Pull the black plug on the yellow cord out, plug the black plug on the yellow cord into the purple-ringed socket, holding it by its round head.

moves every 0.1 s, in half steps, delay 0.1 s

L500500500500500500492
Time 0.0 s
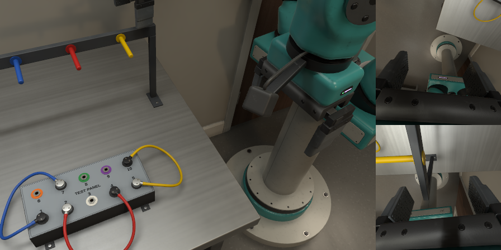C549 R476606422500600499444500583094 L538583325501600500446500584094

L487506506
L469514515500500500490
L445524526500502500500
L425532534500502500493
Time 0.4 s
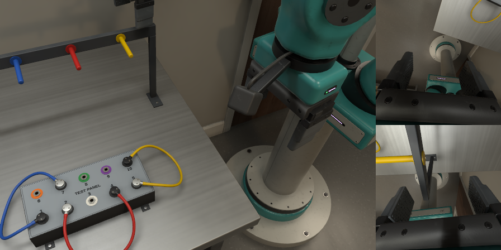C549 R476606422500600499444500583094 L533585327501600500446500584079

L410540542
L408544543500502500492
L410546542
L410550542501502502493
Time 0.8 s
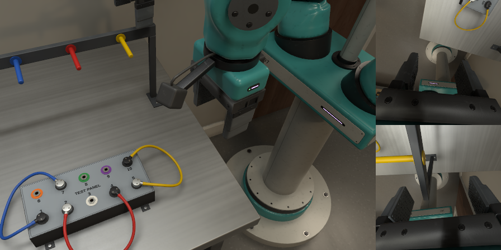C549 R476606422500600499444500583094 L514594336501600500447501585064

L412554542
L412560542500502500493
L415564539
L419568538501502502492
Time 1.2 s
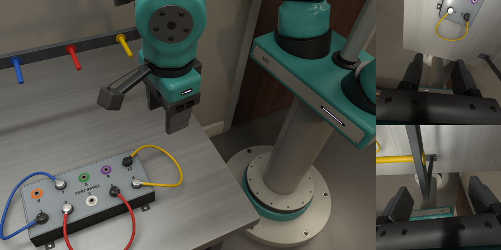C549 R476606422500600499444500583094 L495606346501600500448501586049

L426576534
L434582531
L445590526498502501500
L457594518
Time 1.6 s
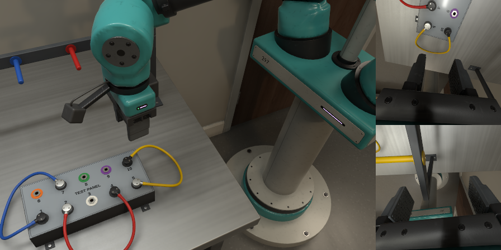C549 R476606422500600499444500583094 L480624353501600500449500586041

L472584512501502502500
L485566506
L496536501
L500516500
